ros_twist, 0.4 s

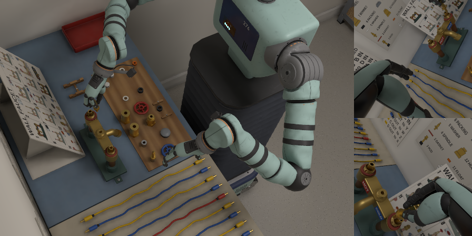R 546 -53 217, 0 0 -100, 94 35 0, 2, tips 13 32 104, 20 45 105, 5 48 105. L 410 254 245, 0 0 -100, -94 34 0, 81, tips 13 10 103, 18 -89 104, 3 -90 105. Base. Camera 813 695 1458, -32 -40 -86, -86 50 9

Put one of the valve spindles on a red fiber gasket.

right_twist: {linear: {x: 0.037, y: -0.031, z: 0.001}, angular: {x: 0.01, y: -0.01, z: -0.01}}
right_gripper: {position: 0.000}
right_thumb: {thumb_x: 0.000, thumb_y: 0.000, thumb_z: 0.000}
right_index: {index_x: 0.000, index_y: 0.000, index_z: 0.000}
right_middle: {middle_x: 0.000, middle_y: 0.000, middle_z: 0.000}
left_twist: {linear: {x: 0.000, y: 0.000, z: 0.000}, angular: {x: 0.00, y: 0.00, z: 0.00}}
left_gripper: {position: 0.081}
left_thumb: {thumb_x: 0.000, thumb_y: 0.000, thumb_z: 0.000}
left_index: {index_x: 0.000, index_y: 0.000, index_z: 0.000}
left_middle: {middle_x: 0.000, middle_y: 0.000, middle_z: 0.000}
cmd_vel: {linear: {x: 0.000, y: 0.000}, angular: {z: 0.000}}
